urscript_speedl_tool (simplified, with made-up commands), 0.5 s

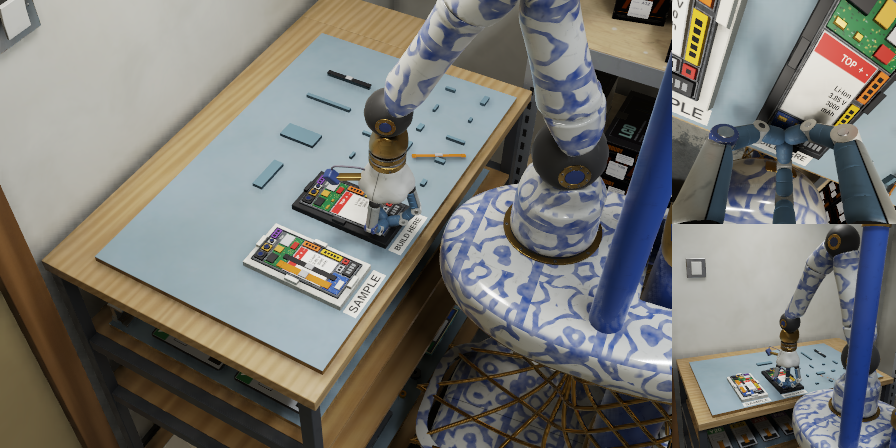R 49 1090 990, -1 100 0, 52 0 85, 0, tips 0 -7 132, 7 5 132, -7 5 132. Base. Camera 1120, -2 74 67, 100 3 0

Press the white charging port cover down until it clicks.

speedl(in_tool([0.000, -0.001, 0.002, 0.00, 0.00, 0.00]), a=5)
rq_move(254)
set_thumb([0.000, 0.004, -0.005])
set_index([-0.009, -0.004, -0.009])
set_middle([0.010, -0.006, -0.010])
set_base([0.000, 0.000, 0.000])
